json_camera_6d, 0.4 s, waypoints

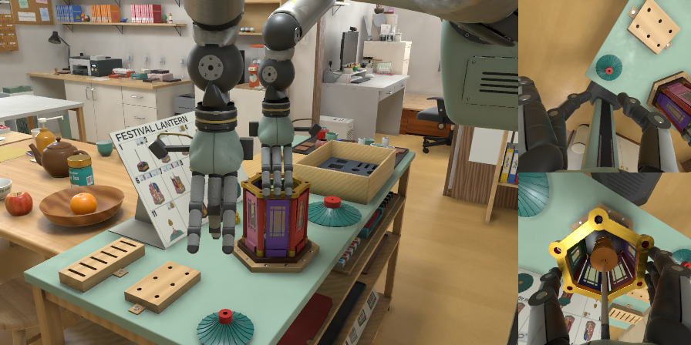R 37 16 942, 1 95 31, 1 31 -95, 126, tips 0 -75 144, 23 70 147, 0 69 147, -23 71 147. L -64 74 653, -2 95 32, 0 -32 95, 37, tips 0 28 145, 23 -101 131, 0 -26 147, -23 -101 131. Base. Camera 1310, 1 -94 -33
{"right": {"position": [0.037, 0.016, 0.942], "rotation": [1.000, -0.010, 0.012, 0.014, 0.314, -0.949], "gripper": 0.126, "thumb": [0.000, -0.075, 0.144], "index": [0.023, 0.070, 0.147], "middle": [0.000, 0.069, 0.147], "ring": [-0.023, 0.071, 0.147]}, "left": {"position": [-0.064, 0.074, 0.653], "rotation": [-1.000, -0.017, -0.005, 0.001, -0.321, 0.947], "gripper": 0.037, "thumb": [0.000, 0.028, 0.145], "index": [0.023, -0.101, 0.131], "middle": [0.000, -0.026, 0.147], "ring": [-0.023, -0.101, 0.131]}, "base": [0.000, 0.000, 0.000]}

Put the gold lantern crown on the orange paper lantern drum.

{"right": {"position": [0.036, 0.019, 0.942], "rotation": [1.000, -0.009, 0.012, 0.014, 0.314, -0.949], "gripper": 0.126, "thumb": [0.000, -0.077, 0.144], "index": [0.023, 0.071, 0.147], "middle": [0.000, 0.070, 0.147], "ring": [-0.023, 0.072, 0.148]}, "left": {"position": [-0.064, 0.074, 0.652], "rotation": [-1.000, -0.018, -0.005, 0.001, -0.321, 0.947], "gripper": 0.037, "thumb": [0.000, 0.028, 0.145], "index": [0.023, -0.104, 0.128], "middle": [0.000, -0.027, 0.147], "ring": [-0.023, -0.103, 0.129]}, "base": [0.000, 0.000, 0.000]}
